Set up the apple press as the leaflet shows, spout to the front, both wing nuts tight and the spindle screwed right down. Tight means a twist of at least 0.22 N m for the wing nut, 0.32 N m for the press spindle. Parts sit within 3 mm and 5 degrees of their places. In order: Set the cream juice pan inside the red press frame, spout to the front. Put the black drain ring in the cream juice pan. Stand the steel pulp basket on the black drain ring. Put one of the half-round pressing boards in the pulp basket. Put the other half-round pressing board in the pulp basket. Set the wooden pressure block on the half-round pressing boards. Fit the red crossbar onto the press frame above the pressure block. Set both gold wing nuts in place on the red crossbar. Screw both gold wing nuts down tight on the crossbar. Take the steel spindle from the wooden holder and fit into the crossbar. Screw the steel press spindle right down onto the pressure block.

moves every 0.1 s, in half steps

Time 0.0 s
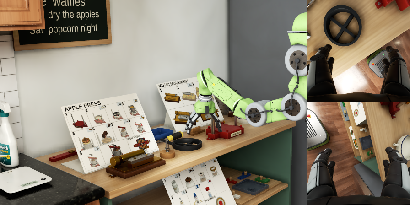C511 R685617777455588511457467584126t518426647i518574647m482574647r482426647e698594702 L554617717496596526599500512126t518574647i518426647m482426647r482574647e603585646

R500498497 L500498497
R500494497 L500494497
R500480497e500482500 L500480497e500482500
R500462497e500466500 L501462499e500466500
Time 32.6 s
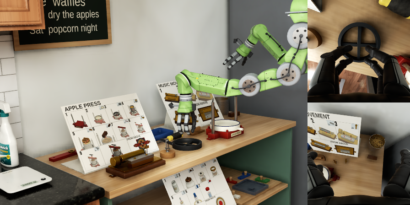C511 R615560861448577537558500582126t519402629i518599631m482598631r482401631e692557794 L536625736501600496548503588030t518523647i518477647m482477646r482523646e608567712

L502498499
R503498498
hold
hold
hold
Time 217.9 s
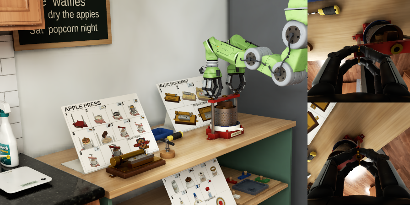C511 R608588803500600500600500493000t518491646i518507645m482510646r482494645e668549759 L572588768500600500587500549000t518508645i518493644m482494644r482508645e615536703

R502498497500626500500t500503498i500496498 L502498497500628500500
R502498497500626500500t500504498 L502498497500626500500
R502498497500626500500t500505498i500495498m500493497r500505498 L504498495500626500500
R502498497500628500500t500507498i500492497m500490496r500508497 L504498495500628500500
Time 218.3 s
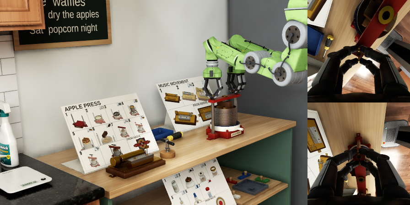C511 R608588803500600500557500418000t518491645i518507645m482510646r482494645e670544758 L572588768500600500593500463000t518507644i518493644m482493644r482508645e614540704

R502498497500626500500t500507497i500491496m500489495r500509496 L504498495500628500500t500491496m500514493r500485492
R502498497500626500500 L504498495500626500500t500492496
R502498497500626500500t500505498i500493497m500491496r500507497 L504498495500626500500m500514493r500486493
R502496497500628500500t500504498i500494497m500493497r500505497 L504498495500628500500
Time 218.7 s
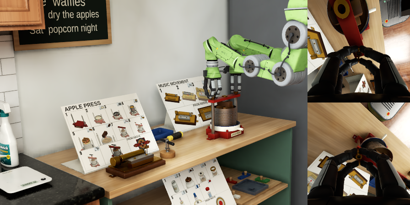C511 R608588803500600500471500404000t518491645i518507645m482510646r482494645e671538758 L572588768500600500529500404000t518507644i518492645m482493644r482508644e614544704

R502496497501628498500r500505498 L504498495500628500500
R501498496501626498500i500495498m500494497 L504498495500626500500e496506505
R501498496500626500500i500494498m500493497 L505498494500626500500
R502496497502626501500t500506498i500493497m500492497r500507497 L505498494499626502500
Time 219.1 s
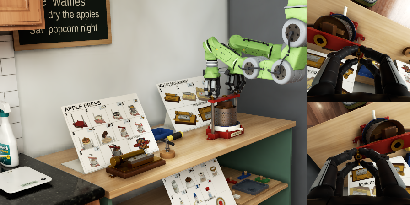C511 R608588803501600500412500453000t518490646i518506645m482509645r482493645e671532757 L572588768500600501453501412000t518507645i518492645m482493644r482508645e613547705

R502498497502628501500t500507497m500491496r500509496 L505498494499628502500
R502498497500628500500e492546507 L505498494500628500500e497492500
R502498497500626500500t500506498m500492497r500508497e488556509 L503498492500628500500e500480497
R502498497500626500500e492534507 L503498492500628500500e498486499
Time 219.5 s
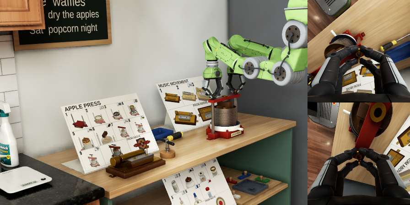C511 R608588803500600500413500549000t518490646i518506645m482509645r482494645e671537758 L572588768500600501400500493000t518508645i518493644m482493644r482508645e613547705

R501498496500626500500 L502498494499626502500e496500505
R502498497500628500500t500505498i500495498m500493497r500506497e498488503 L502498494500626500500r500484492e496502505
R501498496502628501500t500504498i500497498m500495498r500505498e498504503 L500498493500626500500e496500502
R501498496502628501500t500503499i500498499m500496499r500503499e496512505 L500498493500628500500e497498500
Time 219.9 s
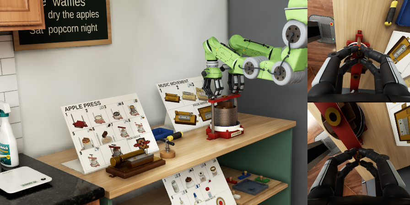C511 R608588803500600500474500596000t518490646i518507645m482510646r482493645e671537758 L572588768501600500424500565000t518508645i518493644m482494644r482508645e613546705

R501498496500626500500m500497499r500503499e494508505 L502498494500628500500e498496503
R502498497500626500500 L501498496500626500500
R502498497500628500500m500496498 L501498496500626500500
R502498497500628500500t500502499i500498499r500502499 L501498496502628501500
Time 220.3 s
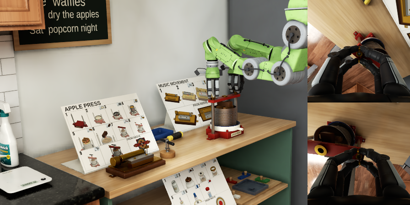C511 R608588802500600500559500581001t518490646i518507645m482510646r482493646e671536758 L572588768500600499504501600000t518508645i518494644m482494644r482509645e613548706

R501498498500600500500m500497499 L501498496500602500500
R502498497500552500500i500499500r500501500 L501498496500552500500
R502498497500516500500i500498499r500502499 L502498497500514500500
Rt500503499i500497499m500495498r500503499
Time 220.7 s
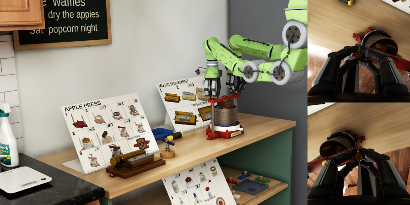C511 R608588802500600499589500546002t518490646i518508646m482511646r482493646e671532757 L572588768500600500548500588000t519508645i518494644m482494644r482508645e613551706

hold
Rt500502499i500499499m500498499r500501499 Lt500495498i500508497m500507497r500491497
Rt500499500i500501500m500501500r500499500 Lt500499500i500501500m500501500r500499500
Lt500501500i500499500m500499500r500501500
Rt500498500i500502500m500502500r500498500 Lt500502500i500498500m500499500r500502500
Rt500498500i500503500m500502500r500497500 Lt500502499i500498499m500498499r500502499
Rt500497500i500503500m500503500r500496500 Lt500503500i500497500m500497500r500502500
Rt500491500i500510501m500509500r500489501 Lt500509501i500490501m500489501r500509501
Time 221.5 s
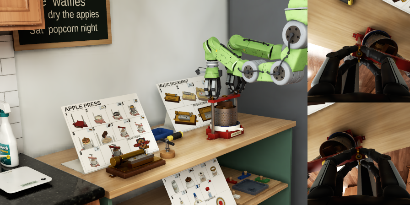C511 R608588802500600499589500547007t518487646i518511645m482513646r482490646e671532757 L572588768500600500548500588005t518512645i518491644m482491644r482511645e613551706

Rt500487500i500514501m500513500r500485501 Lt500513501i500486502m500485502r500513501
Ri500513501m500510501 Lt500511501i500487502r500512501
Li500491501m500492501
Rr500496500 Lm500496501
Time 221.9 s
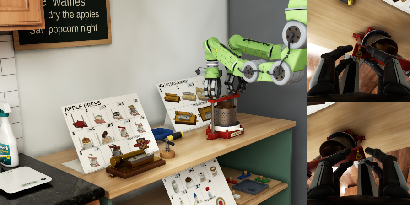C511 R608588802500600499589500547033t518475646i518524647m482524647r482476647e671532757 L572588768500600500548500588031t518524646i518477646m482477646r482524646e613551706

Rm500501500 Lt500501500
R501498498500474500500 L502498497500474500500r500501500
R501498498500426500500 L502498497500426500500m500499500
R502498497500388500500 L501498498500388500500
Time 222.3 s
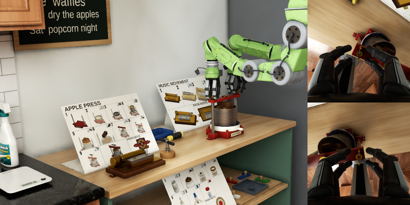C511 R608588803500600499582500557035t518474646i518525647m482525647r482474647e671533758 L572588768500600500536500593034t518525646i518475647m482475647r482525646e613549706

R502500497500374500500 L501498498500376500500e500484497
R502500497502372501500 L502498497500374500500
R501498498500372500500 L502498497500372500500
R501496498500374500500 L501496498500372500500
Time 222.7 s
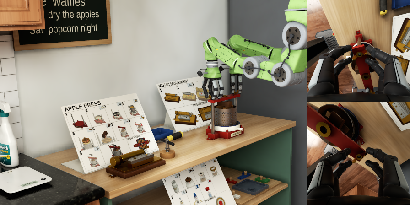C511 R608588802500600500508500600035t518474646i518525647m482525647r482474647e670538758 L572588767501600500452500588034t518525646i518475647m482475647r482525646e613545705

R502498497500374500500 L502498497500374500500
R502500497500374500500 L502500497500374500500
R504500498500374500500 L502500497500374500500
R501498498500374500500 L501498498500374500500
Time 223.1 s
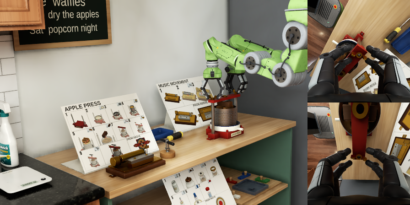C511 R608588802500600500420500560035t518474646i518525647m482525647r482474647e670542758 L572588767500600500400500505034t518525646i518475647m482475647r482525646e614540704

R503500500500374500500 L501496498500374500500
R501498498500372500500 L501498498500374500500
R502498497500374500500 L502500497500374500500
R502498497500374500500e495504504 L504498498500400500500
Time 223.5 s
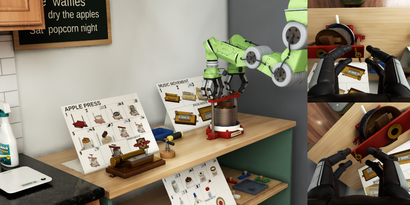C511 R608588803500600500401500486035t518474646i518525647m482525647r482474647e669546759 L572588767500600500425500434034t518525646i518475647m482475647r482525646e615534703

R502500497500374500500 L503496500500448500500
R503498500500374500500 L501498498
R504500498500374500500
R501496498500372500500e500486500 L501498498500500500500e493550510
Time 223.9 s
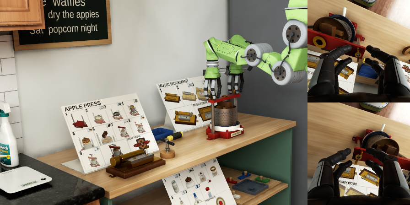C511 R608588802500600500459500409035t518474646i518525647m482525647r482474647e669549759 L572588767500600500452500412034t518525646i518475647m482475647r482525646e615532703

R501498498500372500500e501478498 Le493552510
R501498498500372500500
R501496498502374501500e496502502
R502498497502374501500
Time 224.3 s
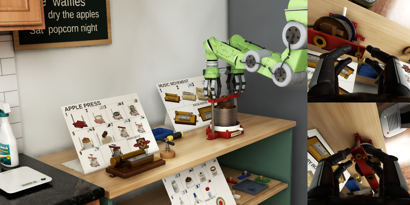C511 R608588803500600500546500411035t518474646i518525647m482525647r482474647e669546759 L572588768500600500452500412034t518525646i518475647m482475647r482525646e614539704

R502500497500374500500e496502505
R502500497500372500500
R503498500500374500500
R504500498500374500500
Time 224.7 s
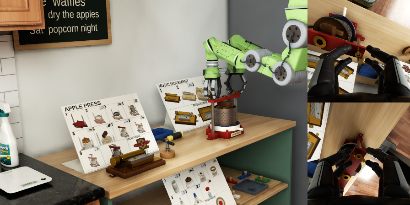C511 R608588802500600500598500480035t518474646i518525647m482525647r482474647e668548759 L572588768500600500452500412034t518525646i518475647m482475647r482525646e614539704

R501498498500374500500
R502498497502400501500 L502498497
R502498497502448501500
R504498498500484500500
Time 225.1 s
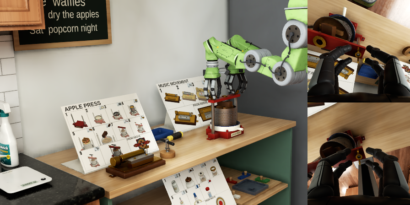C511 R608588802500600500589500546035t518474646i518525647m482525647r482474647e668552760 L572588767500600500452500412034t518525646i518475647m482475647r482525646e615539703

hold
hold
R502500497t500504501i500495500m500495500r500505500 Lt500496500i500505500m500505500r500496500
hold
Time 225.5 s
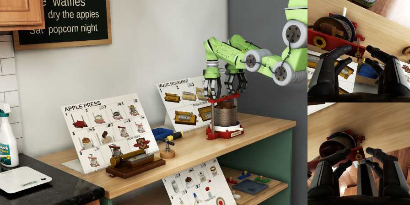C511 R608588803500600500588500547034t518475646i518525647m482525647r482475647e667551760 L572588767500600500452500412033t518524646i518475647m482475647r482525646e615539703

Rt500504500i500495500m500495500r500505500 Lm500505500r500496500
Rt500506500i500495500m500494500r500505500 Lt500496500i500505500m500505500r500496500
Rt500506500i500495500m500495500r500505500 Lt500496500i500505500m500505500r500496500
Rt500505500i500495500m500495500r500505500 Li500505500m500505500r500496500
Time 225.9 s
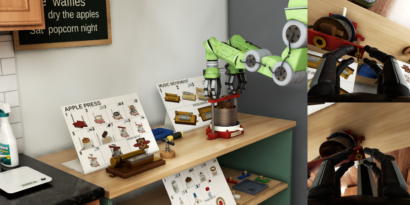C511 R608588802500600500588500547020t518482647i518518647m482518647r482481647e667551760 L572588767500600500452500412021t518519646i518482647m482481647r482520646e615539703

Rt500506500i500495500m500494500r500505500 Lt500496500i500505500m500505500r500496500
R501498498t500506500i500495500m500495500r500505500 Lt500496500i500505500m500505500r500496500
Rt500505500i500495500m500494500r500505500 Li500505500m500505500r500496500
Rt500506500i500495500m500494500r500505500 Lt500496500i500505500m500505500r500496500
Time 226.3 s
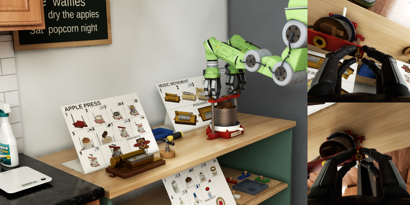C511 R608588803500600500588500547008t518489647i518513647m482512647r482487647e667551760 L572588767500600500452500412011t519514646i518487647m482487647r482515646e615539703

Rt500506500i500495500m500494500r500505500 Lt500496501i500505500m500505500r500496501
Rt500501500i500495500m500499500r500505500 Li500505500m500505500r500496501
Ri500495500m500500499r500505500 Lt500496500i500501500m500503500r500495500
Rt500503499i500498499m500497499r500501500 Lt500494500m500500499r500494500
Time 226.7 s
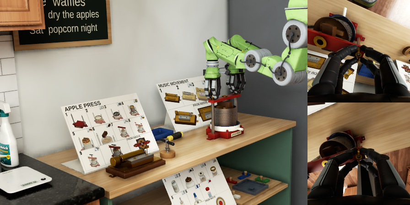C511 R608588803500600500588500547002t518491647i518509647m482510647r482491647e667551760 L572588768500600500452500412004t519510647i518491647m482491647r482511647e615539704

Rt500517492i500481490m500478489r500519490 Li500499499m500500499r500494499
Rt500529483i500465475m500462475r500535475 Lt500495497i500510495m500511495r500491496
Rt500536474i500455462m500453461r500544462 Lt500483489i500530483m500531483r500474484
Rt500534476r500543464 Lt500472480i500544468m500545467r500461470
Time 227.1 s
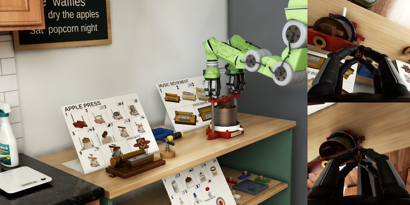C511 R608588803500600500588500547000t518494646i518507646m482507646r482494646e667551760 L572588767500600500452500412000t519507646i518491646m482491647r482507646e615539703

R502496497500526500500m500455463 L502496497500522500500t500469478i500546463m500547462r500457464
R502496497500572500500 L501496496500562500500
R502496497500608500500 L501496496502594501500i500544464m500545463
R502496497500622500500 L502496497502606501500
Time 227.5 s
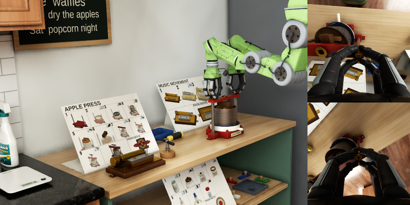C511 R608588803500600500600500506000t518494646i518507646m482507646r482494645e668549759 L572588768500600500424500435000t519506645i518493645m482493646r482506646e614541704

R502496497500624500500 L502496497500606500500r500457464
R502496497502624501500 L502496497500606500500e492520511
R502496497502624501500 L502496497500606500500
R502496497500622500500 L502496497500608500500
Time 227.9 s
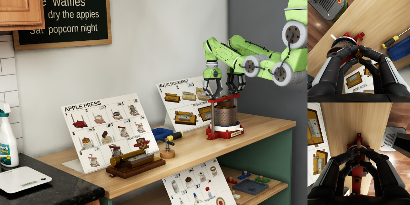C511 R608588803500600500576500435000t518494646i518507646m482507646r482494645e670545758 L572589768500600500400500496000t519506645i518493645m482494646r482506646e614545705

R502496497500622500500 L504496498500596500500
R502496497500624500500 L505496496500576500500
R501496496500624500500 L505496496502562501500
R501496496500624500500e499486502 L505496496502556501500m500542465r500456463e498498503
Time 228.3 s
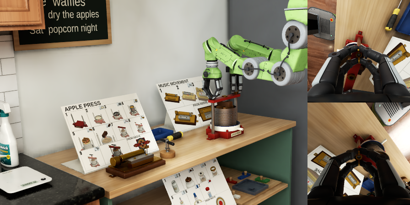C511 R608588803500600500488500401000t518494646i518507646m482507646r482494645e670539758 L572589768500600500419500558000t519505645i518492646m482495645r482508646e613548705

R501496496500622500500e495500504 L505496496500544500500
R501496496500622500500 L504496498500524500500
R501496496500624500500e497494500
R501496496502624501500e495502504 Le496492505
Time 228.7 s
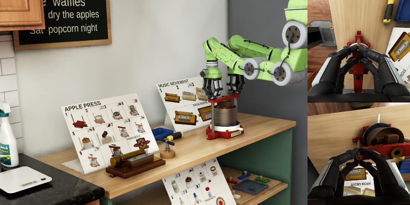C511 R608588803500600500416500445000t518494646i518507646m482507646r482494645e671538758 L572589768500600500431500572000t519505645i518492646m482496645r482509646e613548705

R501496496500622500500e495506504
R501496496500622500500e495498504
R501496496500622500500e495498504
R501496496502624501500e495500504
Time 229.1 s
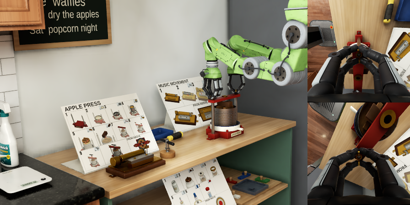C511 R608588803500600500404500528000t518494646i518507646m482507646r482494645e670539758 L572589768500600500431500572000t519505645i518492646m482496645r482509646e613547705

R501496496500624500500e495500504 Lt499471479m500541467r500454462
R500496497500624500500e495498504
R501496498500622500500e495498504
R502496497502622501500e495500504
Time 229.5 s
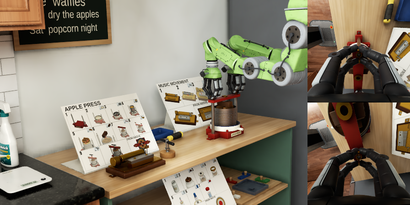C511 R608589802501600500460501592000t518494646i518507646m482507646r482494645e670539758 L572589768500600500431500572000t519505645i518492646m482496645r482509646e613547705

R502496497502622501500e496498502
R502496497500624500500e495500504
R501496498500610500500
R502496497500584500500e496492502
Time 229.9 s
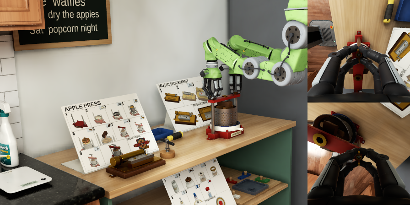C511 R608589802500600500541500591000t518494646i518507646m482507646r482494645e670539758 L572589768500600500431500572000t519505645i518492646m482496645r482509646e613547705

R502496497500564500500e496498502
R502496497500556500500i500456464m500454462r500541466
R502496497500544500500
R502496497500524500500
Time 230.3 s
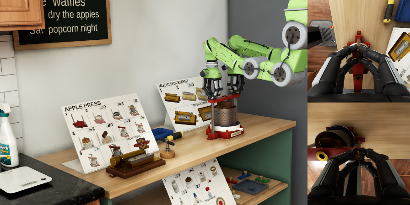C511 R608589802500600500571500571000t518493646i518506646m482508646r482495645e670538758 L572589768500600500431500572000t519505645i518492646m482496646r482509646e613547705

hold
hold
Rt501527483i500466476m500461473r500532477 Lt500477486i500537476m500533477r500462473
Rt500510496i500487494m500485494r500512494 Lt500492496i500514494m500513494r500485493
Rt500499500i500501500m500500501r500499500 Lt500501500i500500501m500499500r500500501
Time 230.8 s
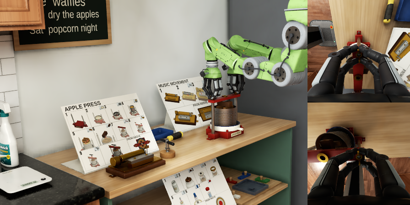C511 R608588802500600500574500567000t518492647i518507646m482509647r482495646e671538758 L572588768500600500431500572000t519506645i518491646m482495646r482510647e613547705

Rt500499500m500501500 Lt500501500i500499500r500501500
Rt500499499i500501499m500501499r500499499 Lt500501499i500499499m500498499r500501499
Rt500499499i500501499m500501499r500498499 Lt500502499i500499499m500498499r500501499
Rt500495499i500505500m500504499r500494500 Lt500506500i500495499m500493500r500504499
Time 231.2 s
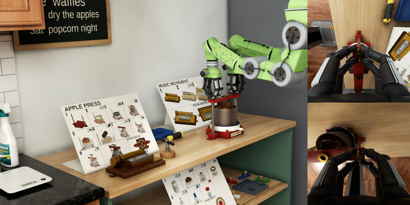C511 R608588802500600499575500566003t518490647i518509646m482512647r482493645e670538758 L572588768500600500432500573004t519509645i518489646m482493645r482513647e613547705

Rt500488500i500513500m500510499r500488501 L502498497t500514501i500488500m500486501r500510500
Rt500485500i500516500m500515499r500483501 Lt500516501i500485500m500483501r500514499
Ri500513500m500511500 Lt500511501i500489501r500510500
Ri500507501r500491501
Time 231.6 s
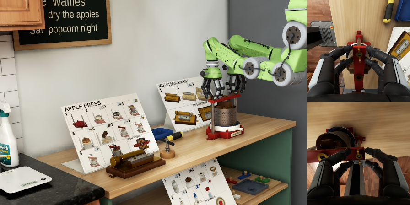C511 R608588802500600499575500566033t518475646i518524646m482525646r482477646e670538758 L572588768500600500432500573033t519524646i518475646m482477646r482525646e613547705

hold
R501498498500498500500 L501498498500498500500t500501500
R503498500500486500500 L502498497500486500500m500499500
R504496498500476500500 L502496497500476500500
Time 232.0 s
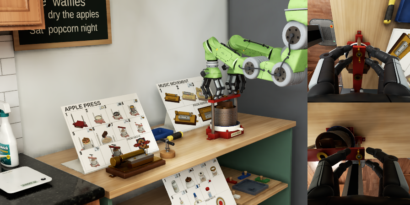C511 R608588803500600499571500571035t518474646i518525647m482526647r482475647e670538758 L572588767500600500427500569034t519525646i518475647m482475647r482525646e613547705

R502484497502480501500e496502502 L502484497500480500500
R504470498e494496505 L501474496500486500500
R515454506503500502500 L492468484505468504500
R528446516506502505500 L482474471508442506500
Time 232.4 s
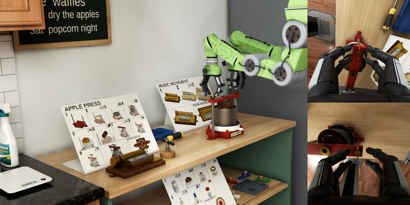C511 R610582804499600501567500574035t518474646i518525647m482526647r482475647e671537758 L571584766499600502415498553035t519525646i518475647m482475647r482525646e614543704

R544446525515504514500 L479478464512426507500
R554452531523506522500 L481478468512422507500
R559464532528506526500 L486482472514422505500
R558470533529506524500 L486484475516424505500
